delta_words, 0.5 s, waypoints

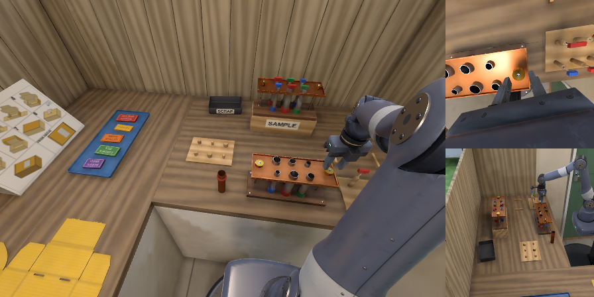R 372 524 392, 0 100 0, 100 0 2, 39. Base. Camera 702, 0 74 67, 100 0 0

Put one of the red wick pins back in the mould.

R right 44 up 20 away 6 ccw 59 B500500500
